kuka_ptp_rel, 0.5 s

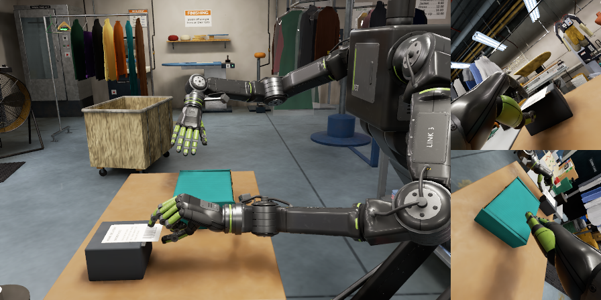R joints 59 34 -49 68 89 -77 -72, 576 -183 126, 17 0 -99, 0 100 0, 29, tips 56 104 74, 27 141 100, 5 153 102, -17 145 97, -40 123 85. L joints 18 40 -42 89 -68 -34 113, 607 271 81, 82 2 -57, -57 -2 -82, 17, tips 15 -24 125, 15 -69 125, 6 -44 75, -10 -40 66, -21 -39 59. Torso joints 435. Base. Camera 467 974 458, 0 -96 -28, -100 1 -2

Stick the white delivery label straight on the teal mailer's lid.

R: GRIP(29.0)
L: PTP_REL {A1 0.82, A2 -0.67, A3 0.03, A4 -1.39, A5 -0.45, A6 0.69, A7 0.41}
L: GRIP(15.9)
L: SET_thumb({thumb_x 0.0, thumb_y -2.9, thumb_z 0.0})
L: SET_index({index_x 0.0, index_y 2.0, index_z 0.0})
